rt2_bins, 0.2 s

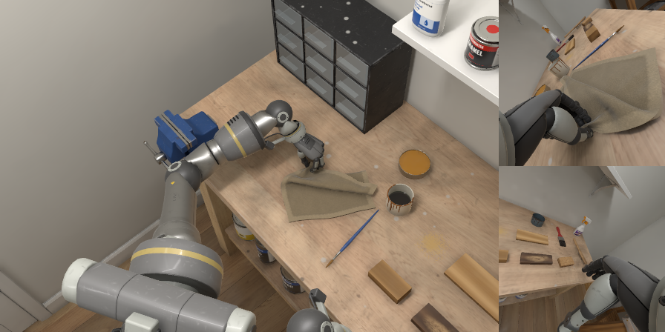R 535 18 338, 0 0 -100, 100 0 0, 81, tips 13 -10 103, 18 89 104, 3 90 105, -11 90 102, -24 88 86. L 394 632 14, 1 0 -100, -90 43 -1, 7, tips 13 -28 105, 20 -47 106, 6 -48 106, -8 -34 55, -18 -33 50. Camera 475 -273 1444, -15 53 -84, 99 11 -11

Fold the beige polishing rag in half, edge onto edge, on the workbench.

0 128 128 128 128 128 128 0 128 128 128 128 128 128 128 128 128 128 128 128 128 128 128 129 127 128 128 128 128 255 128 128 128 128 131 128 128 131 128 128 128 128 128 128 128
